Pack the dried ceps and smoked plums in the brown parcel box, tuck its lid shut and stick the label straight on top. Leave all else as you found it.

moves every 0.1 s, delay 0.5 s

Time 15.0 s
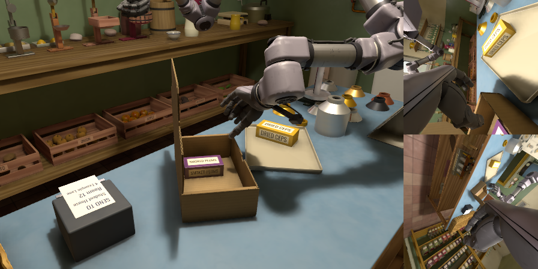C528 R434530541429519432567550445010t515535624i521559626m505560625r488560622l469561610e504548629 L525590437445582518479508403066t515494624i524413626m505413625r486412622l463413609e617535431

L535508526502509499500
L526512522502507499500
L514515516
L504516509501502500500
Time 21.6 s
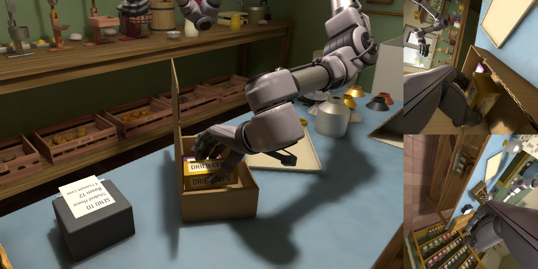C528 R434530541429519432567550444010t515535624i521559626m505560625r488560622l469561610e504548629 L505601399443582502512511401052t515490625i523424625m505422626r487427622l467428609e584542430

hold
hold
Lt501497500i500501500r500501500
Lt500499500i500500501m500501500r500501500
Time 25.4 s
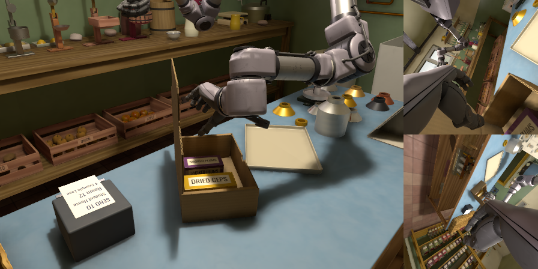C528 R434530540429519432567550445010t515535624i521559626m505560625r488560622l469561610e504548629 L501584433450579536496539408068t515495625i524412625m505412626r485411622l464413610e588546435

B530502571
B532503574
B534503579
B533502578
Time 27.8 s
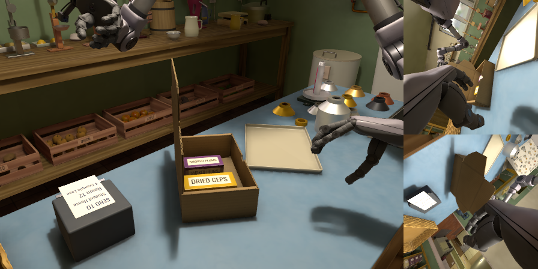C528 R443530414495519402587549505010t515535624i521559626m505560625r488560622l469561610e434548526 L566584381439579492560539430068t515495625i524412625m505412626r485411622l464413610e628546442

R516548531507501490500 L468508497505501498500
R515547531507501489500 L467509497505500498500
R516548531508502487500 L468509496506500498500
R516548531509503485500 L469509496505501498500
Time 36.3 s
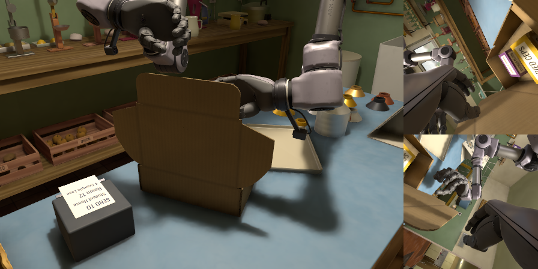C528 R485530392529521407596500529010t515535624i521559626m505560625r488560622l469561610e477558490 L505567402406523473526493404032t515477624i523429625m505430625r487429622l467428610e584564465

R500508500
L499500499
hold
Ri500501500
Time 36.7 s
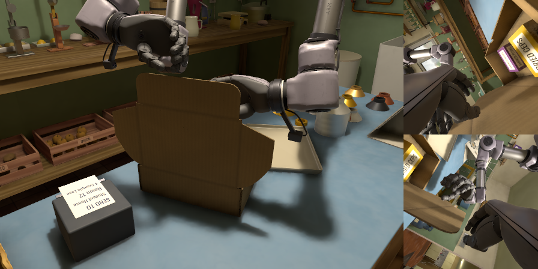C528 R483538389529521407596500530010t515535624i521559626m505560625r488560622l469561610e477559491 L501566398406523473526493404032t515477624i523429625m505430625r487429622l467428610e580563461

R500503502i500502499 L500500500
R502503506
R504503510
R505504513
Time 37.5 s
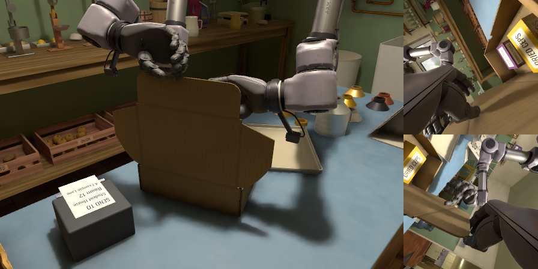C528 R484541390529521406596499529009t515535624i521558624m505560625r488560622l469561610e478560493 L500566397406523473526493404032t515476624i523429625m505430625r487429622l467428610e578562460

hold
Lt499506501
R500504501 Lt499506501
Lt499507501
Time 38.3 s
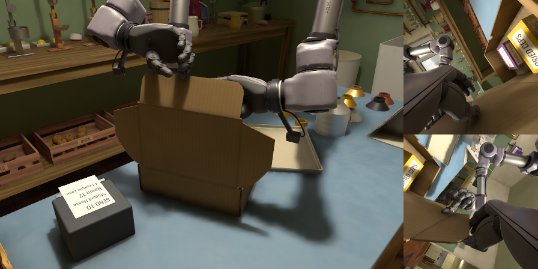C528 R486542396529520406596499529010t515535624i522559625m505560625r488560622l469561610e481562499 L500566397407523473526493404030t515475624i523429625m505430625r487429622l467428610e579562460

L510519521521503489500t501497499
L506514518525503486500t501496499
Ri500502500 L504512517527503485500
L503512516527503485500t500499500
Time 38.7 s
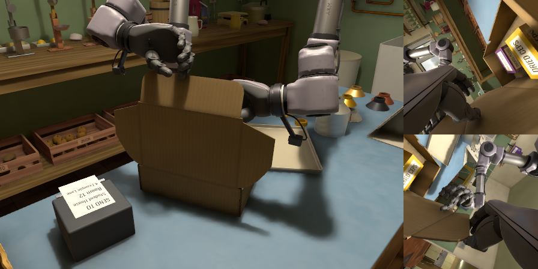C528 R486542397529520407596499530010t515535624i522560626m505560625r488560622l469561610e481562499 L503570400407524473526494404036t514481625i523429625m505430625r487429622l467428610e581563462

L503512516527503485500t500499500
L503512516527503485500
L503517514524503487500
L503527511516502491500
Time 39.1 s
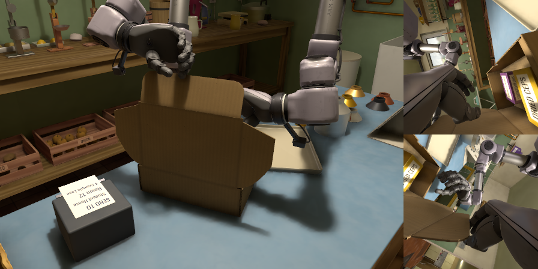C528 R486542397529521407596499530010t515535624i522560626m505560625r488560622l469561610e481562499 L507578409412545487524519405034t515478624i523429625m505430625r487429622l467428610e583564465

L504532512509501495500
L506529515504500497500
L507520517501500499500
L507510518
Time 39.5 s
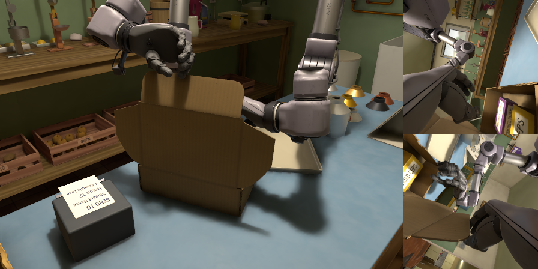C528 R486542397529521407596499530010t515535624i522560625m505560625r488560622l469561610e481562499 L509584416424564512528549418033t515477624i523429625m505430625r487429622l467428610e580563462

R502507503 L506503515
R505512511i500502501
R506518516 L501500502
R507522517
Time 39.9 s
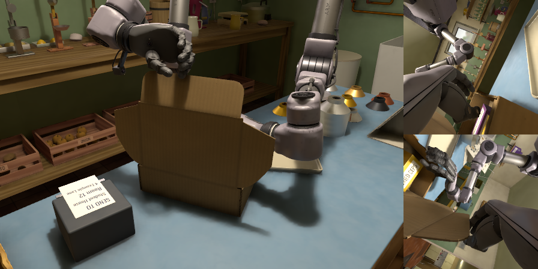C528 R486542397529521407596499530010t515535624i522560625m505560625r488560622l469561610e481562499 L511597422429567522531557424033t515477624i523429625m505430625r487429622l467428610e579563463

R506523515
R506522513i500501500
R504523511
R503524508i500500499
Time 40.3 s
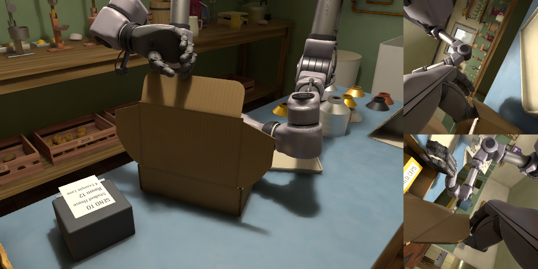C528 R488544399529520407596499530010t515535624i522559625m505560625r488560622l469561610e482563501 L513598427429567521531557423033t515477624i523429625m505430625r487429622l467428610e581564468

R502523503
R500521499
R499516497
R499509498
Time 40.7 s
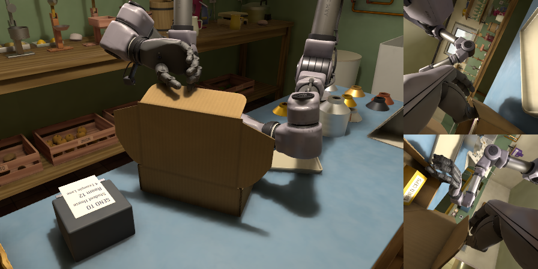C528 R490552406529521407596499530010t515535624i522560626m505560625r488560622l469561610e485565510 L513598427429567521530557424033t515477624i523429625m505430625r487429622l467428610e581564468

Rt501499500i500500501
R500502500
Ri500500501
Rt503499500
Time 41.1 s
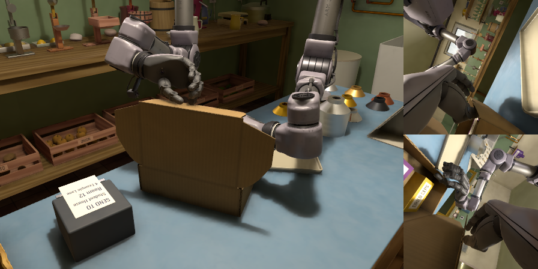C528 R491561406529521407596500530010t515535624i522560625m505560625r488560622l469561610e487565514 L513598427429567521530557423033t515477624i523429625m505430625r487429622l467428610e581564468

R500494500t502503500i500497500m500497500r500496500l501496500 L500495498t500497500i500502500m500503500r500504500l501503500
R501477502t502504500i499494500m500495500r500495500l501494500 L498485494t500495500i500504500m500504500r501506500l501504500
R497463502502502498500m500495500r500494500l501494500 L500476490503498499500i500504500m500504500l501504500
R488459501505505494500t500504500i499493499m500495500r501494500l501494500 L506472488509494496500t500496500i500504500m500504500r501506500l501505500
R478467500510508489500t500504500m500495500 L513474487514490494500t500496500i500504500m500504500r501506500l501506500
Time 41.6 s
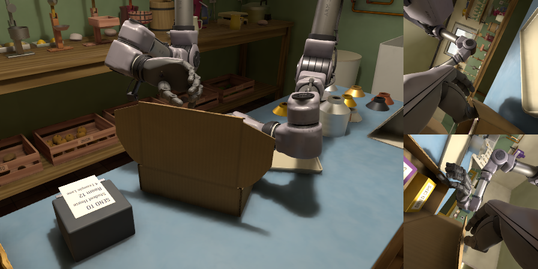C528 R491562406529520406596500530010t513534624i522559626m505560625r488560622l469561610e487565514 L513598427429567521530557424033t515477624i523429625m505430625r487429622l467428610e581564468

R467483496514512483500m500496500 L517480487517487492500t500496500i500504500m500504500r501506500l501506500
R462498493517515480500t500504500 L519486486519486492500t500496500i500504500m500505500r501506500l501506500
R461504493518515478500t501511496i499493497m500497498 L520489485520486491500t500496500i500505500m500505500r501506500l501506500
R464506493518514478500t503524489i499486494m500493496 L520489483519486491500t500496500i500505500m500505500r501506500l501507500
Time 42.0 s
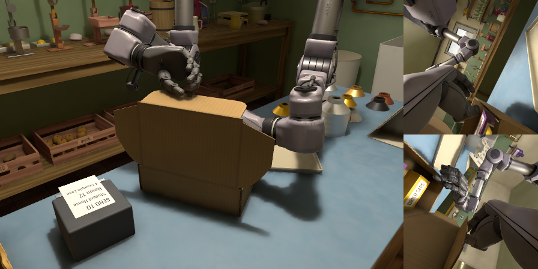C528 R490553407528521406596498528003t515538624i521555626m505556625r489555622l470556610e486565512 L513592424429567522532558425026t515473624i522432625m505433625r488434622l467431610e582564467

R467509494519513478500t502519492i499488495m500494497 L520489482519486491500t500496500i500505500m500505500r501506499l501507499
R470511496520512478500t501509497i499493498m500497499 L520490481519486492500t500496500i500505500m500505500l501506499
R473511497519511478500t501500500i500497499m500499500 L520491479519486492500t500496500i500505500m500505500
R474512497519511478500 L519491478518485492500t500496500i500505500m500505500r500501500
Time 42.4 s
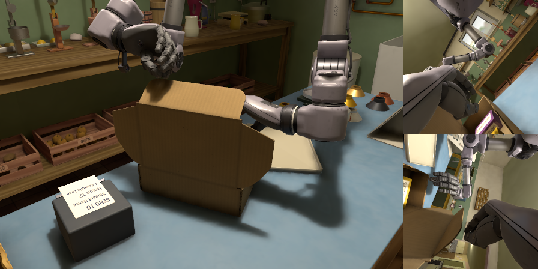C528 R477546406519535408596473510000t515540624i521552626m505551626r489551622l471552610e471564515 L519583419433570526550568447017t515469624i522437625m505438625r488441622l469438610e593564464

R477514498520511477500i500498499m500499500 L518492476518484491500t500496500i500505500m500504500
R479514499520511476500 L517493476518484492500t500495500
R481514500519511477500 L515494475518484493500t500498499i500502499
R483515501519511477500 L514495475517484493500t501487495i499508497m500504498
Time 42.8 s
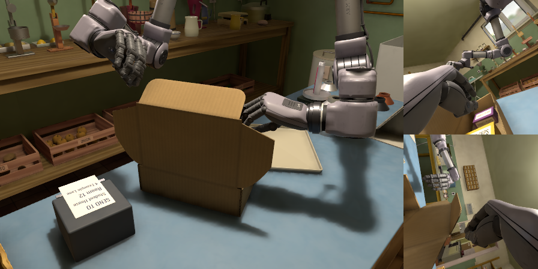C528 R463550404517554418581445480000t514544623i521552626m505550625r489551622l471552610e458561519 L528579411437571532568570479006t515464624i521443625m505444625r489448621l471446609e607562461

R485515502519510477500 L512496473517483493500t503476489i499514494m500507496
R487515503518510477500 L511497474517482494500t502481493i499511496m500505498
R488515504518510476500 L509499473517481495500t501491497i499507498m500502499
R490516506519511476500 L507500474516481496500t501500500i500503499m500500501
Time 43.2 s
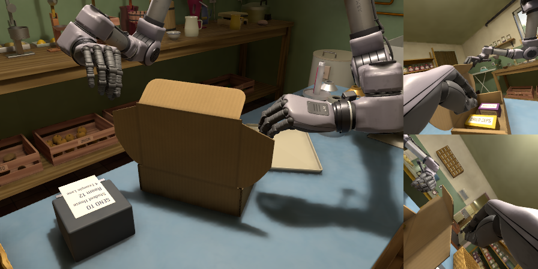C528 R453556403527569433553431451000t515541624i521552625m505550625r489551622l471552610e452558520 L536575401438569537577562514000t515460624i521448626m505449625r489449621l471448609e618558457

R491515506518511476500 L504501474515482498500i500503499m500501500
R493515506517511476500 L502502476514482499500
R493515507517510477500 L499503479513483500500t500498499i500502499
R495512508515509480500 L497503483512486500500
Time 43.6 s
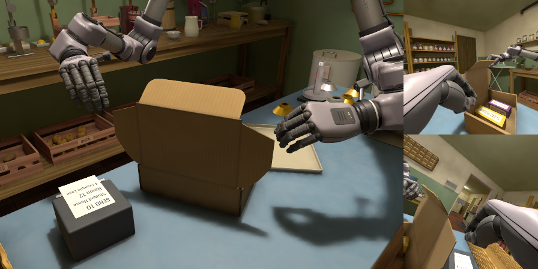C528 R447562405543573447520435427000t515541624i521552625m505550625r489551622l471552610e449557521 L541573390435566539575546548000t514456623i521448625m505450625r489449621l471448609e623555455

R496510507513509483500 L497502486510488501500
R497509506510508486500 L497502489508489501500
R498507505508506489500 L498502492506492500500
R498504503505503492500 L498501494504495500500
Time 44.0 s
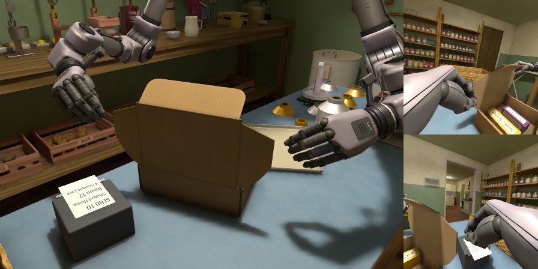C528 R444569408561566458487456411000t515541624i521552625m505550625r489551622l471552610e449557523 L543573378428560535560528575000t515459624i521448626m505450626r489449621l471448609e623554454

R499502501503502496500 L499501496502497500500
Ri500497499 L499501498501498500500
hold
R500500499500500499500
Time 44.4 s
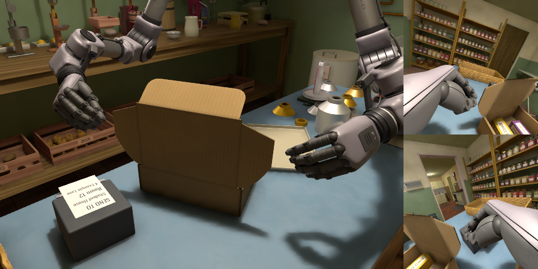C528 R442573411573556461466480408000t515541624i521552625m505550625r489551622l471552610e449557526 L542574372421554529544516588000t515459624i521448625m505450625r489449621l471448609e619556455

hold
R500500500500500500500 Li500503499
Lt501497499
hold
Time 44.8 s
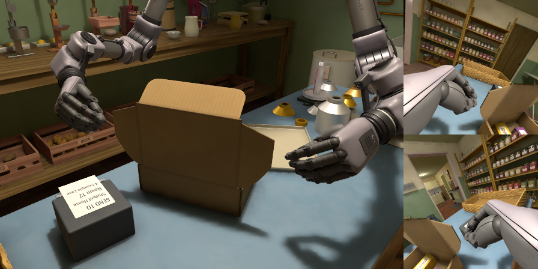C528 R442574412575553461461487409000t515541624i521552625m505550625r489551622l471552610e449557527 L541574370420553527539512591000t515459624i521448625m505450625r489449621l471448609e617557456

R504501499501500500500 L497501501501500500500
R511503497502500499500 L491503504502500499500
R516504495502500499500 L486504507503500499500t500497499
R518503496 L485503510
R518501500501500500500 L489502513
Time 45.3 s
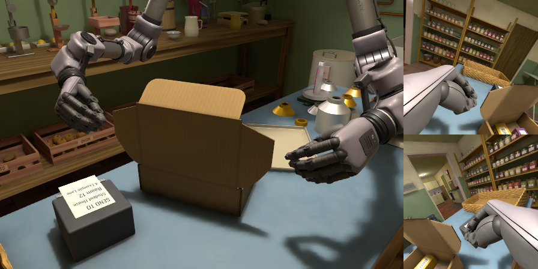C528 R442574412576552461461488409000t515541624i521552625m505550625r489551622l471552610e449557527 L541574370420553527539512591000t515459624i521449625m505450625r489449621l471448609e617557456

R516501508 L496501516
R516501514 L499500519t501494499i500504499m500502499r500504500l501504500
R518501515t501506498i500495499m500499499r500496500l501496500 L497501523t502492498i500505498
R521501512t502508497 L493500524t503491498i500506498m500503498
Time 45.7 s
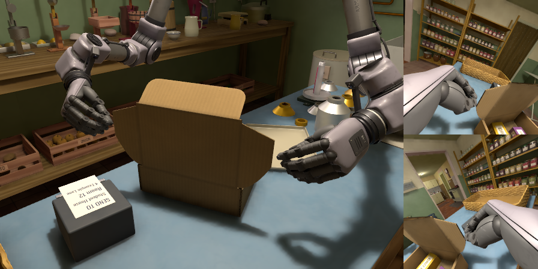C528 R447575410576552462461490408000t515541624i521552625m505550625r489551622l471552610e453559525 L537575372420553529539509592000t515459624i521448625m505450625r489449621l471448609e614559457

R524501509t502509497i499494498m500498499 L489500524t502490497
R525501506t501506498i500496498m500499499 L486501521t502493498
R525501503 L484501519t501495498i500504498m500503499
R524500499r500504500l499503500 L481500516
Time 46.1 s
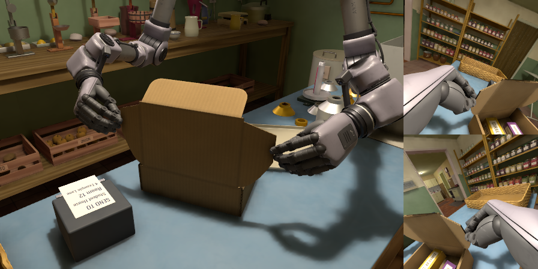C528 R453575414576553462461491408000t514541624i521551625m505550625r489551622l471552610e458561528 L536575379420553529539509592000t513458623i521449625m505450626r489451622l471449609e613561462

R523500494t502507498m500498499l499504500 L479500512t502493498m500502499r500496500l499496500
R521500490t502508497i500494498 L479500508t502492497i500505498
R516500489t502509497m500497499 L481500504t502491497i499506498m500502498
R511500491t502510497i499493498 L486500501t502490496i499507498m500503498
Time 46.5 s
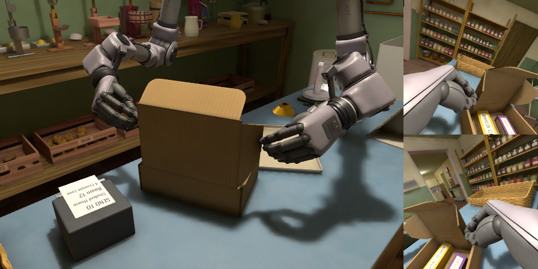C528 R462576417576553462461491408000t514542623i521550625m505550625r489547622l472548610e466563532 L532576388420553529539509592000t514457624i521449625m505450625r489453621l472452609e610563471

Rt502511496i499492497 L493500500t502489496
R502500499t502509497i499493497 Lt502488496i499508497m500504498
Rt501502499i500498499m500499500 Lt502495498i500504498m500502499
Rt501501499 Lt501499499i500502499m500501500
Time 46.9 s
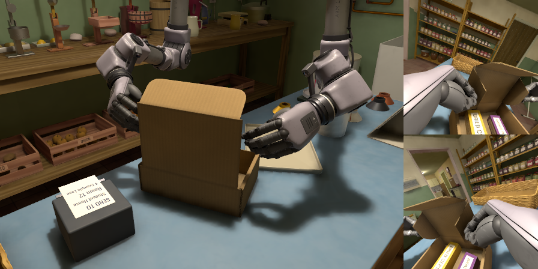C528 R471576415576553462461491408000t514543623i521551626m505550625r489551622l471552610e479565529 L523576393420553529539509592000t514457624i521449625m505450625r489450621l471449609e599565478

hold
R494500504t501498500i500503500m500504500r500504500l499504500 L507500499t501503500i500498500m500497500r500496501l499496501
R485500509t500486501i501513502m500514501r499514501l498512501 L516500496t500514501i501485502m500485502r499488501l498488502
R480501511t500475501i502522502m500523501r498526501l495522500 L522500494t500525501i502476501m500477501r498478501l495478501
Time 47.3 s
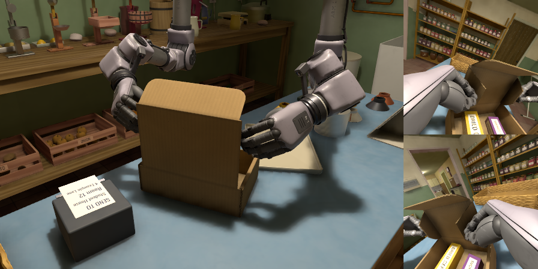C528 R473576413576553463461491408000t514543624i521551626m505550625r489551622l471552610e483566525 L521576393420553529539509592000t514457624i521449626m505450625r489449621l471448609e594566478

R477500510t500476500i502524501m500524500r498520500l496518500 L523500491t500524500i502475500m500476500r498476499l496482500
R477500507i502518499m500515499r499511499 L522500488i502481499
R476500504499500500500i501514497m500508499r499506499l498508499 L520501486499500500500i501488498r499492499l498492499
R477501498498500501500t500498500i500505498 L516501482498500501500t501502500i500497499
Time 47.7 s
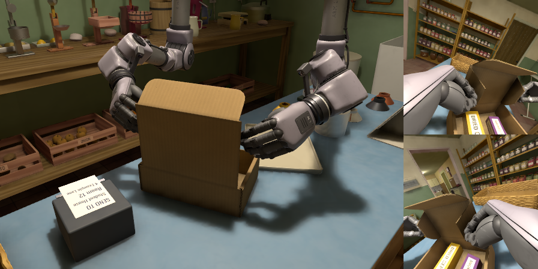C528 R472575414576553462461491408000t514541624i521552625m505552625r489553622l470554610e482566526 L523576392420553529539509592000t514459623i521448625m505448625r489447622l470446609e595566478

R477501493496500502500i500500499 L511501479497500502500i500501500
R484501486 L501500479497500501500i500503501
R493500480i500498501 L491500481
R499500477499500500500 L485500482499500500500i500501500
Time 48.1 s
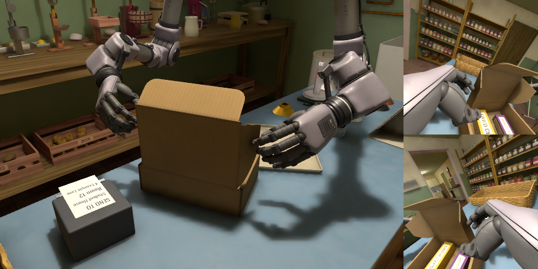C528 R462576418576553463461491408046t514516624i523577626m505576625r487575622l466574610e469563533 L532576388420553529539509592047t514484624i523421626m505423626r486422621l466426610e609563473

R501499478 L484499484
R501500485 L488500490
R500499493
hold
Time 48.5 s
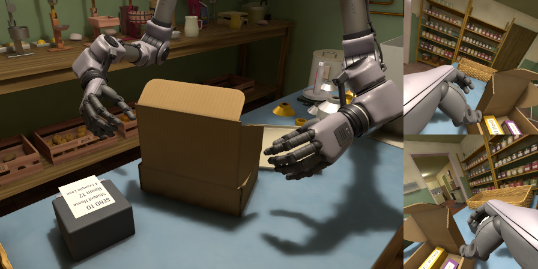C528 R454576414576552461462487409049t514515624i523579625m505578625r486579622l465579609e460561531 L535576380419552527539513591049t515485624i523421626m505422626r486421621l465421609e614561466

L500500501
hold
hold
R509501498504501499500 L493501504504499499500
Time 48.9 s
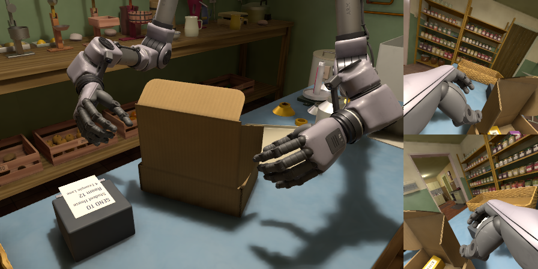C528 R454576406576552460462486409049t514515624i523579626m505578625r486579622l465579609e462562521 L529576374419552527539514591048t515485624i523422625m505422626r486421621l465421609e605562460

R517501496508501497500 L487501509507500497500
R521500498505500498500 L486500513
R522500502500500500500 L487499516500500500500
R522501503497500501500t501501500 L486501517498500501500
R520500501497500501500 L487501514497500501500
